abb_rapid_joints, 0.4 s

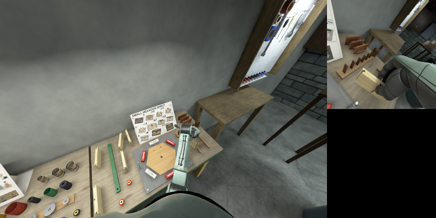R joints -13 16 96 -20 -80 32, 671 80 149, 0 0 -100, 93 -36 0, 11, tips 20 40 148, 31 70 150, 7 70 150, -14 50 71. Torso joints 792. Base. Head 28 42. Camera 104 39 939, 66 34 -67, 46 -89 0
MoveAbsJ [-12.8,16.1,95.7,-20.0,-80.1,31.7], vmax, fine, tool0;
g_MoveTo 11.0;
Set_thumb [19.7,40.3,148.3];
Set_index [30.5,70.4,149.5];
Set_middle [7.4,70.3,149.9];
Set_ring [-13.5,49.9,70.7];
Set_torso [792.1];
Set_base [0.0,0.0,0.0];
Set_head [27.6,42.0];

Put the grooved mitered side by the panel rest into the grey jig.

MoveAbsJ [-17.9,18.0,106.1,-19.2,-91.8,27.2], vmax, fine, tool0;
g_MoveTo 0.0;
Set_thumb [22.7,66.3,138.6];
Set_index [28.4,57.8,144.7];
Set_middle [7.0,57.7,144.0];
Set_ring [-13.6,51.5,67.2];
